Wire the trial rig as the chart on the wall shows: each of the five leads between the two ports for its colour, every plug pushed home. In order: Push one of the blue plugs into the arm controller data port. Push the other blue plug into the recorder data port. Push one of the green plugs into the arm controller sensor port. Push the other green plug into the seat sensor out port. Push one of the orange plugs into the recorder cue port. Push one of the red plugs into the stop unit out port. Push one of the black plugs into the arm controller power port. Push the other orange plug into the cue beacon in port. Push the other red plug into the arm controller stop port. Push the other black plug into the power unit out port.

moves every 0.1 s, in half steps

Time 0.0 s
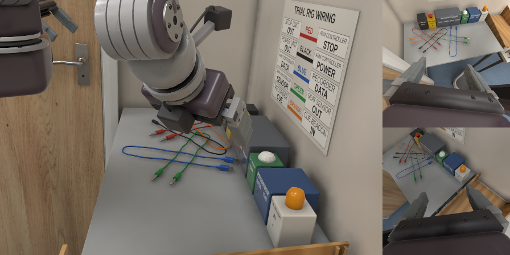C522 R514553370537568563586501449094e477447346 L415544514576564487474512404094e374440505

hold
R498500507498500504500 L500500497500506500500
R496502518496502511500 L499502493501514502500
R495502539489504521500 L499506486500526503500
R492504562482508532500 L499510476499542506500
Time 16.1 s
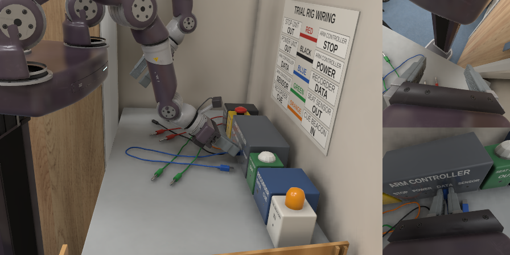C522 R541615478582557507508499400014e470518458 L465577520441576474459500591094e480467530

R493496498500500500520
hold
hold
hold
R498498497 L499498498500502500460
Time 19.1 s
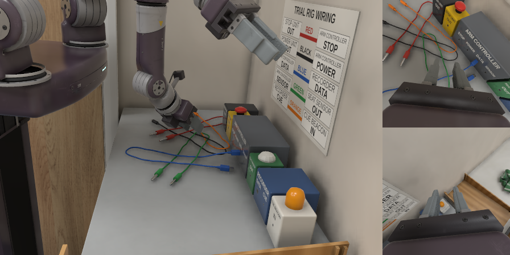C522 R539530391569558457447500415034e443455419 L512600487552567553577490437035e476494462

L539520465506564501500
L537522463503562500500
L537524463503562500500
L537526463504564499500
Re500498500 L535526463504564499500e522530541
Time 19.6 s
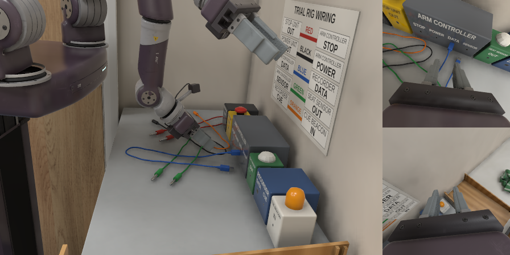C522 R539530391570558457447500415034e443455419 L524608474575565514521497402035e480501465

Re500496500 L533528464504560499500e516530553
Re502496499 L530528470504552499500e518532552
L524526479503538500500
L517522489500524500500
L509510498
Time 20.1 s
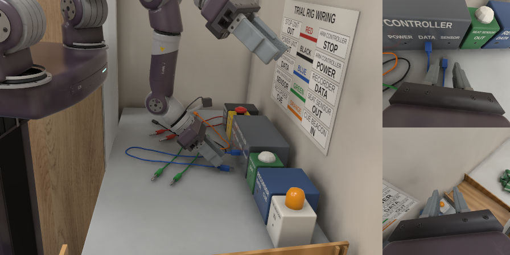C522 R539530392569558457447500415034e443454419 L531615467576564489485500401035e484509475

L502502503500502500500
hold
hold
Re502498499 Le492500509
hold
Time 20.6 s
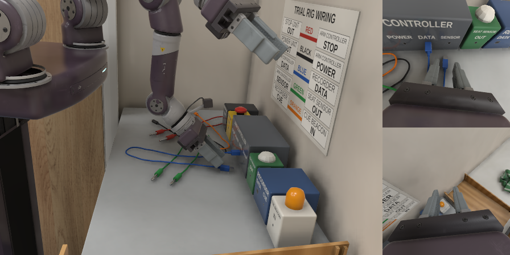C522 R539530392570557457447500415034e443454419 L531615467576564489485500401035e484510476

hold
L498498501
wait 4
R498498504 L500498503
R498498507
hold
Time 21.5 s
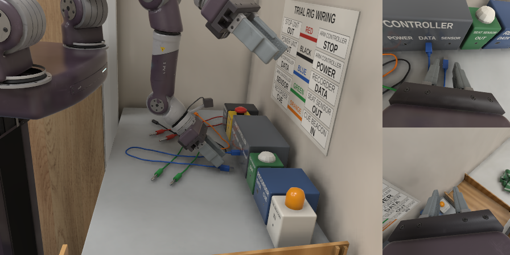C522 R539530392569557457447500415034e443454419 L532615467576564489485500401035e484510476

hold
hold
L504504502500496500500
L510510500500492500500
L512516499500490500500
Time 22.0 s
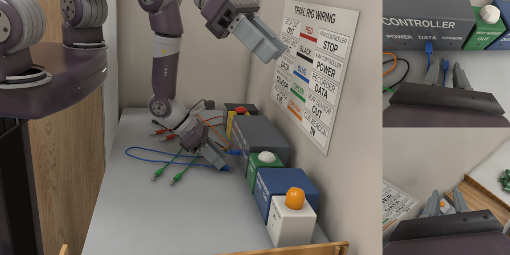C522 R539530392569557457447500415034e443454419 L533617467576565492489500401035e484511476

L513520500499490498500
L506516501
L500508500500498500500
L498502501
hold
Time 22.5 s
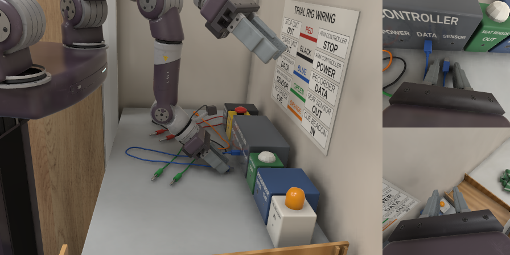C522 R539530392570557457447500415034e443454419 L535620467577564494493500400035e485515474

hold
L498502501500500500466
hold
hold
hold
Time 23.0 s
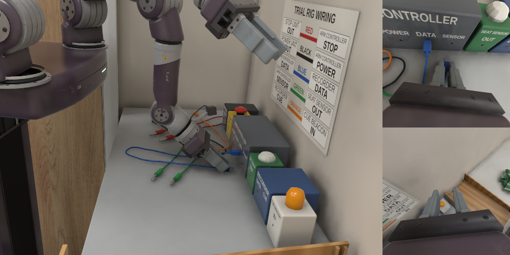C522 R539530392569558457447500415034e443454419 L535620467577564494493500400014e485515474

hold
hold
L490490503
L482476499e479476499
L469452483503498498500e451460489
R496496501 L459438463505494494500e434454473
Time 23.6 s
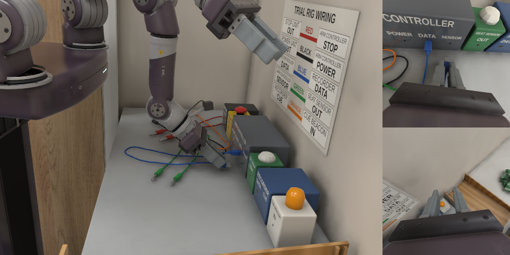C522 R539530392569558457447500415034e443454419 L531615466577564495493501400014e479510473

L471446429507490490500e437472445
L487466401508486491500e448498426
L503490386505486496500
L516510387497488502500
L531518400493492508500
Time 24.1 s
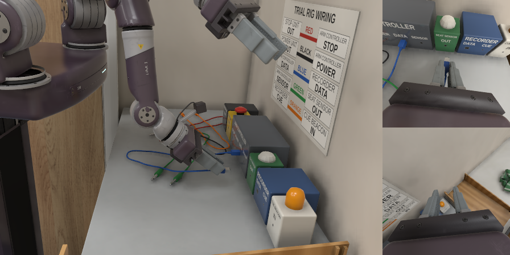C522 R539530392569558457447500415034e443454419 L529609440580560507506505400014e468510457

L540520418490498510500
L538516451491500507500
L531510481
L519504495497502500500
L510500503
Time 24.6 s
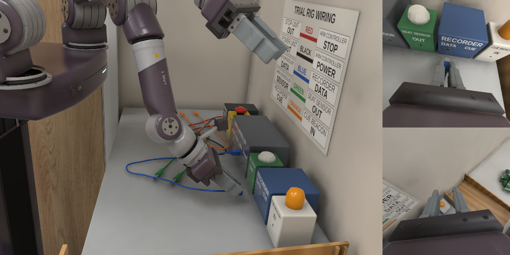C522 R539530392569557457447500415034e443454419 L538613427576565506507500400014e471518454

hold
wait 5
L498498501
hold
hold
L502498503
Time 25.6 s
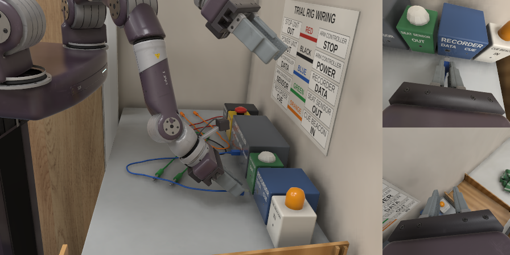C522 R539530392569558457447500415034e443454419 L538613427576565505507500400014e472518454

L507496502499498498500
L512496503499496496500
L518496504499496493500
L518496504499498493500
L518496504501498494500
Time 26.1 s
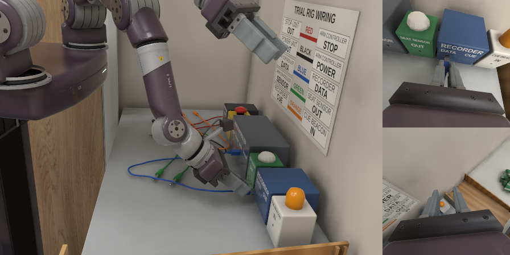C522 R539530392569558457447500415034e443454419 L542613428578562507509499400014e473520454

L512498503
L508498504499500498500
hold
hold
hold
L506496501
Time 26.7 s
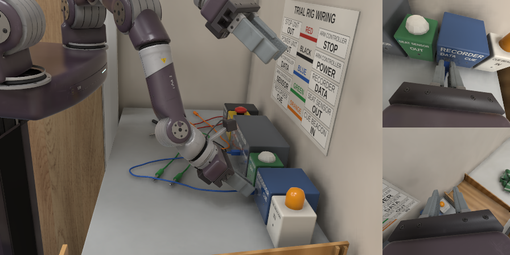C522 R539530392569557457447500415034e443454419 L544613428579561507510499400014e474521455

L510496503
L515496503
L521496504
L522496503
L518496504
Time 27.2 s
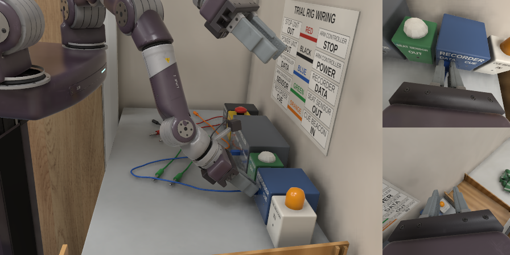C522 R538530392570557457447500415034e443454419 L546613428578562507510500400014e475522455

L518496504
hold
hold
L511496501
L504498502
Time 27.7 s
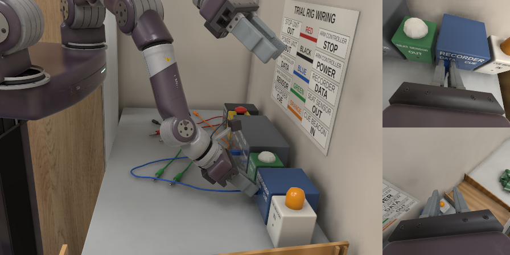C522 R539530392570557457447500415034e443454419 L546613428578562507510499400014e476522456

L498498501
L494496502
L494496502
hold
hold
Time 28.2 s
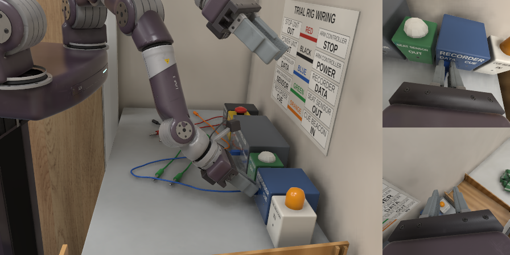C522 R539530392569558457447500415034e443454419 L546613428579561507510499400014e475522455

L494496502500500500520
hold
hold
hold
L493492501501500502500
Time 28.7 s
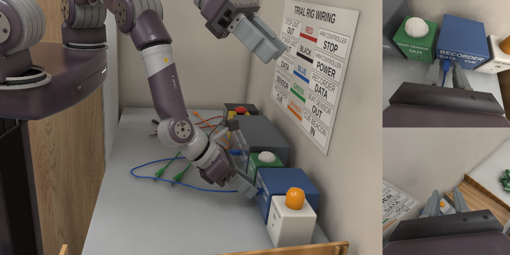C522 R539530392569558457447500415034e443454419 L545612428579561507510500400034e475522455

L480482503502504503500
L465472507507514509500
L451470515514528522500
L446474522519540531500
L451484528520548535500
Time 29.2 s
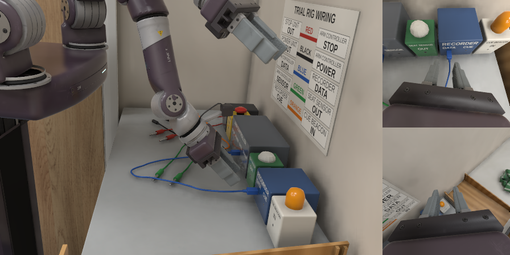C522 R539530392570557457447500415034e443454419 L534606431568573497484511402034e473506459

L455492530517552535500
L459496529513554533500
L461498528509558531500
L462500529504558528500
L466500528501554524500
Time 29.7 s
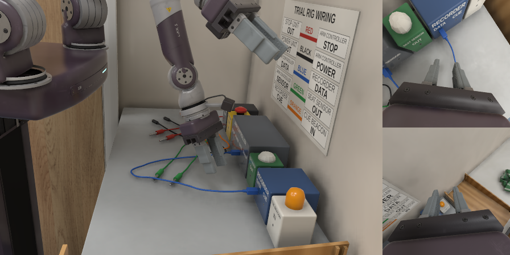C522 R539530392570558457447500415034e443454419 L524606438539589476434508425034e475495472

L469502529499552521500
L469502529493552518500
L468500527489556516500
L467500526484560515500
L465500527478560514500e520524543
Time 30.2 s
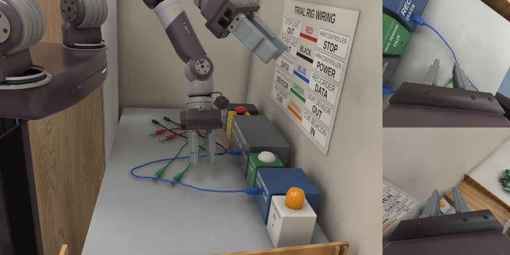C522 R539530392570557457447500415034e443454419 L516606445507590457405493469034e470503491

L467500526473560511500e534518534
Re500498500 L467502526469558506500e530532535
L467504526464556503500
L466506524460554501500
L464510522459550499500
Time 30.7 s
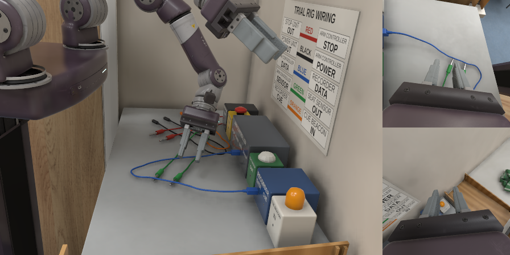C522 R539530392570557457447500415034e443454419 L507608452475573436404489525034e478512500

L467516520458542497500
L471522512463532498500
Re502498499 L480526503476520498500e509558508
L486520498488508497500
L492508499496502498500
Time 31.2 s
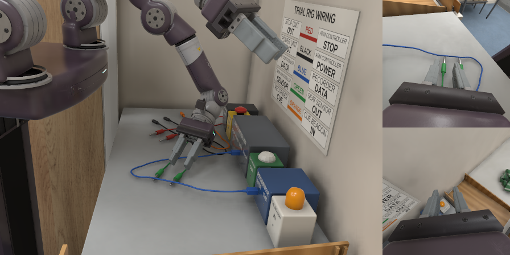C522 R539530392569558457447500415034e443454419 L502614453462557428412500547034e482527504

hold
hold
hold
hold
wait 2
L499506496498498501500
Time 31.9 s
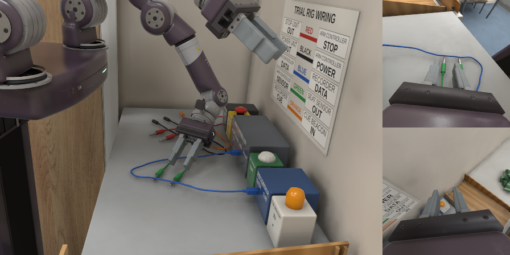C522 R539530392569557457447500415034e443454419 L502614453462558428411500546034e482527504

L499516493498496501500
L499524493500494500500
L499528493499494498500
L499522496499496498500
L499510498
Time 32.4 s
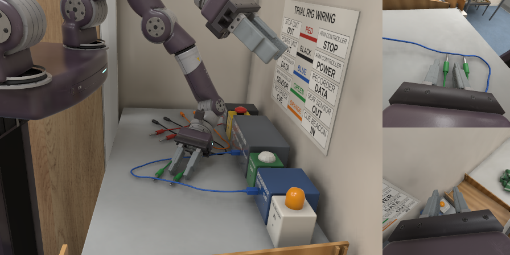C522 R539530392569557457447500415034e443454419 L502620451465557426410500543034e483533503

L498504501
L498500501
hold
hold
L498500501
L498502501
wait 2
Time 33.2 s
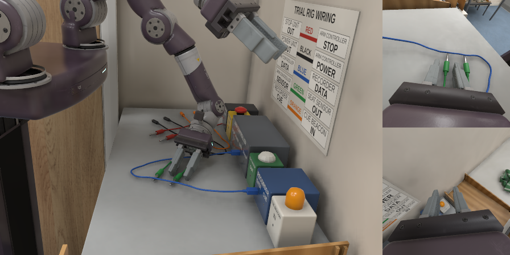C522 R539530392570557457447500415034e443454419 L502621451465557425410501543034e483533503

hold
L498502501503500500466
hold
hold
hold
hold
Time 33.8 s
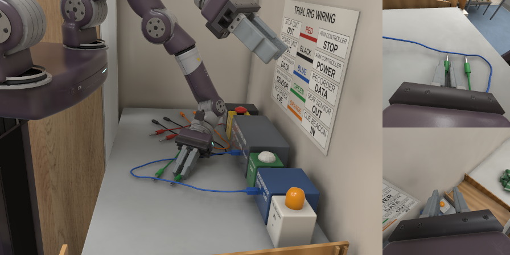C522 R539530392569557457447500415034e443454419 L503621451465557426410500543013e483533503

hold
L499492511
L500478523
L492442526498498501500
Re502502499 L479414521495494504500e483422518
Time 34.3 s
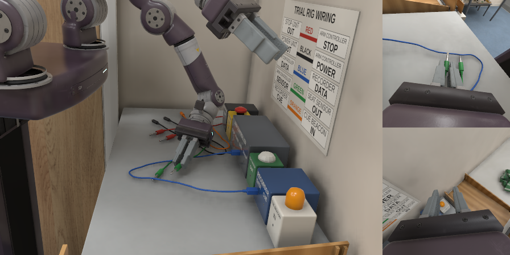C522 R539530392569558457447500415034e443454419 L502613456466557425409500541013e481527506

L485422509483480511500e493442523
Re504500499 L498448497471462518500e504480525
Re503504500 L514470495467452520500e510502525
L523482497472448522500e503514523
Re500502500 L524488499476446524500e499514516
